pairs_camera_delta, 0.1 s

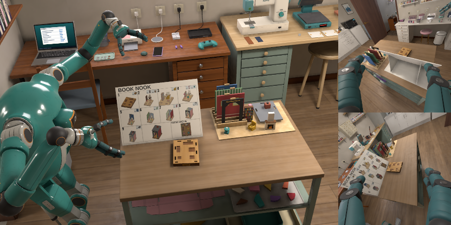R -210 97 1468, 75 6 66, 34 82 -46, 126, tips 0 -75 146, 12 74 147, -12 74 147. L -182 -346 1979, 62 71 -32, -78 57 -24, 126, tips 0 75 145, 12 -74 147, -12 -74 147. Base. Camera 2152, -7 -80 -59

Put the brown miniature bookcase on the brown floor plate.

R: position x=+0 y=+0 z=-1 rotation rx=+0.1 ry=+0.0 rz=-0.1 | L: position x=+0 y=+0 z=-1 rotation rx=+0.1 ry=+0.0 rz=+0.0 | base forward=-4 left=-27 turn_left=+2.7
